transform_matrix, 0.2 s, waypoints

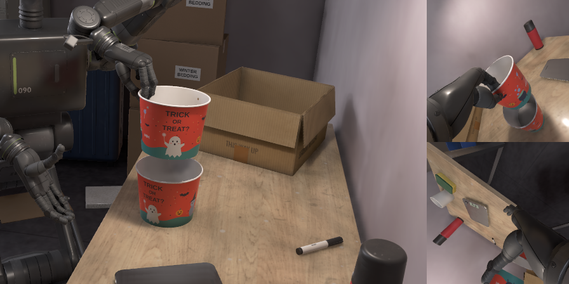R 576 -70 959, 73 67 12, 16 0 -99, 96, tips 15 -36 106, 21 130 107, 4 131 108, -12 131 104, -31 125 83. L 492 137 1116, 27 24 -93, -72 -60 -36, 0, tips 15 -42 123, 23 -52 125, 6 -51 124, -10 -43 56, -22 -42 51. Camera 1668 -411 1556, -78 50 -39, 51 86 9
right matrix: 0.664 0.159 0.731 0.576 -0.740 0.002 0.672 -0.070 0.106 -0.987 0.119 0.959; gripper: 0.096; thumb: 0.015 -0.036 0.106; index: 0.021 0.130 0.107; middle: 0.004 0.131 0.108; ring: -0.012 0.131 0.104; little: -0.031 0.125 0.083
left matrix: 0.642 -0.719 0.266 0.492 -0.766 -0.597 0.237 0.137 -0.012 -0.356 -0.934 1.116; gripper: 0.000; thumb: 0.015 -0.042 0.123; index: 0.023 -0.052 0.125; middle: 0.006 -0.051 0.124; ring: -0.010 -0.043 0.056; little: -0.022 -0.042 0.051

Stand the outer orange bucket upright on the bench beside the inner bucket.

right matrix: 0.664 0.159 0.731 0.576 -0.740 0.001 0.672 -0.070 0.106 -0.987 0.118 0.959; middle: 0.004 0.130 0.109; little: -0.030 0.125 0.083
left matrix: 0.834 -0.521 0.180 0.436 -0.551 -0.777 0.304 0.178 -0.019 -0.353 -0.935 1.117; gripper: 0.001; thumb: 0.018 -0.072 0.108; index: 0.019 -0.033 0.116; middle: 0.005 -0.036 0.114; ring: -0.011 -0.043 0.055; little: -0.021 -0.041 0.052
